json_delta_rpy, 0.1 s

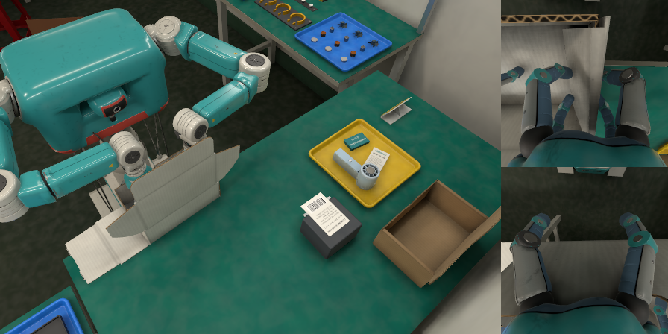R 405 -38 13, 2 1 -100, 67 74 2, 119, tips 0 -66 123, 67 0 123, 0 66 123, -66 0 123. L 454 124 45, 0 0 -100, -74 67 0, 50, tips 0 31 121, 31 0 121, 0 -33 122, -29 0 121. Base. Camera 1050 -123 941, -47 35 -81, 59 81 0

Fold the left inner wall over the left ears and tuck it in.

{"left": {"thumb": {"thumb_x": 0.0, "thumb_y": -0.9, "thumb_z": 1.0}, "index": {"index_x": -1.3, "index_y": 0.0, "index_z": -0.9}, "middle": {"middle_x": 0.0, "middle_y": 1.6, "middle_z": -0.3}, "ring": {"ring_x": 1.5, "ring_y": 0.0, "ring_z": -0.3}}}
